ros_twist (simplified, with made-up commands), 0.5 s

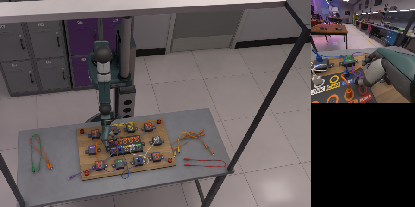R 81 565 74, -39 42 -82, 65 76 8, 31, tips 15 15 124, 15 79 126, 7 44 74. Base. Camera 264 1654 1846, -23 -60 -77, -97 24 10

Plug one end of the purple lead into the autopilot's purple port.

twist: {linear: {x: 0.002, y: -0.021, z: 0.026}, angular: {x: -0.42, y: -0.31, z: 0.34}}
gripper: {position: 0.039}
thumb: {thumb_x: 0.000, thumb_y: 0.000, thumb_z: 0.000}
index: {index_x: 0.000, index_y: 0.000, index_z: 0.000}
middle: {middle_x: 0.000, middle_y: 0.000, middle_z: 0.000}
cmd_vel: {linear: {x: 0.000, y: 0.000}, angular: {z: 0.000}}
